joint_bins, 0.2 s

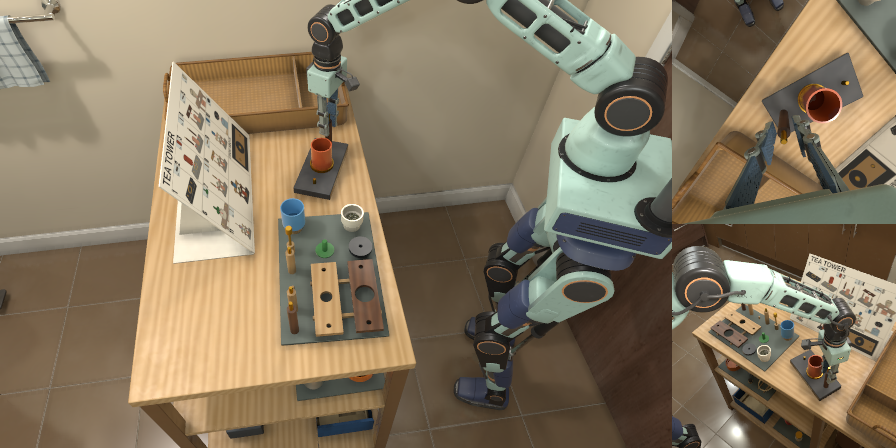R joints 8 58 -3 70 3 52 -1, 644 -100 110, 0 0 -100, 17 98 0, 31. Torso joints 441. Base. Camera 308 851 969, 19 -58 -79, -95 -31 0

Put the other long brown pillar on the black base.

128 122 128 129 128 133 128 57 128 128 128 128
